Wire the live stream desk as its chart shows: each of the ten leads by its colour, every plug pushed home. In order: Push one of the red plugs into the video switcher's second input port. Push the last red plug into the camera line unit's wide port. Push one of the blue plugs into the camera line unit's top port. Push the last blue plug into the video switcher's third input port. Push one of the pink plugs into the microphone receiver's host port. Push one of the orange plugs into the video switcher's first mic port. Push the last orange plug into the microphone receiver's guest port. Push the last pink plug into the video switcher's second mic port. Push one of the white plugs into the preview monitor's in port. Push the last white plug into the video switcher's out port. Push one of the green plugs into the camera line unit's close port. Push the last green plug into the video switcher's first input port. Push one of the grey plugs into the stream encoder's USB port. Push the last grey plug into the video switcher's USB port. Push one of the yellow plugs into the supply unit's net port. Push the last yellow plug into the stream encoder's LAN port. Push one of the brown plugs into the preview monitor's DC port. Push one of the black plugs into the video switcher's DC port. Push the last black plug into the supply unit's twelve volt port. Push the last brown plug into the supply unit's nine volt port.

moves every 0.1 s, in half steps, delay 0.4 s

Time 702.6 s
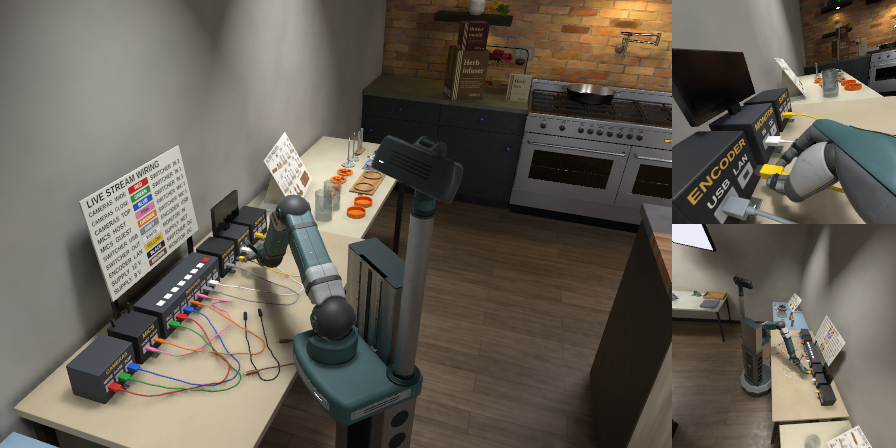C529 R430791695426561528537501593003t517534624i517558625m506545563e483691605

Rt501511497
Ri502488496
R496500501504498499500
R488500500507498503500
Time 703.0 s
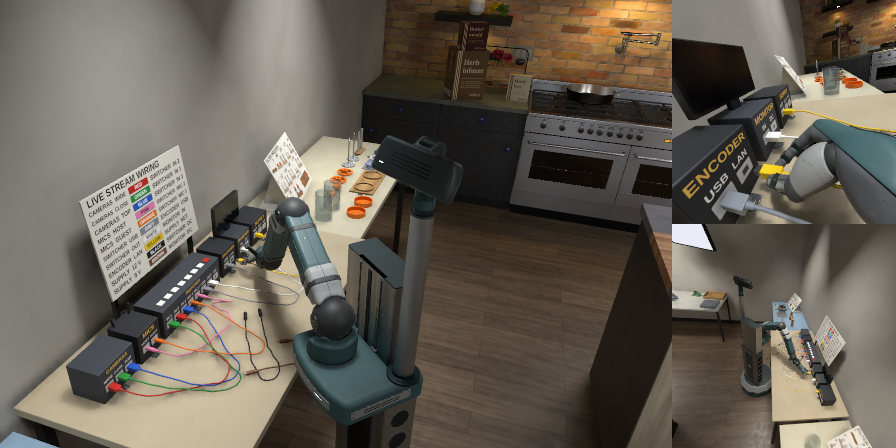C529 R430793696426561528536501593004t517533624i516559625m506545562e482692606

R484500501505498503500
R486500503502498502500
R489500504
R487500505
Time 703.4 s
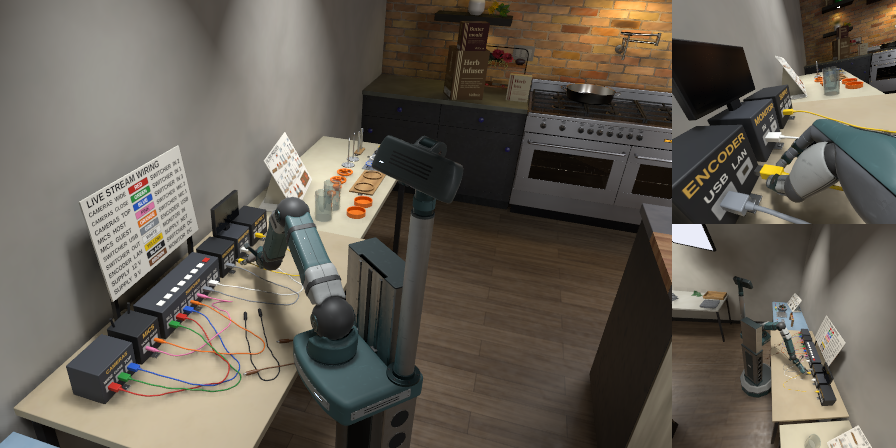C529 R430793696426561529536500593004t517533624i516559625m507546562e482693606

R487500505502498500500
R491502504506496499500
R493500503508496499500
R493500503508496499500t501514496i502486495m500500501
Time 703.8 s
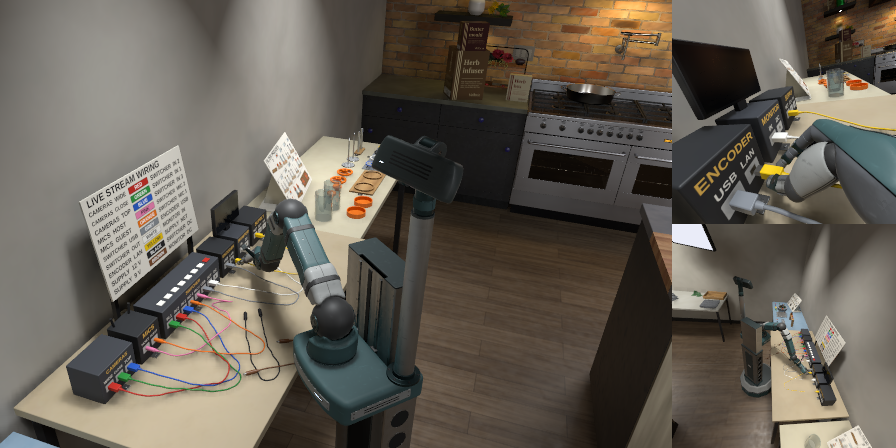C529 R426793696425559529535498594004t517533624i516559625m507546562e481694606

R493500503500500500500t502516495i503484494
R493500503489504504500t502519493i503481492
R492498501481506506500t503521492i504478491
R494498501479508506500t503524490i505476489
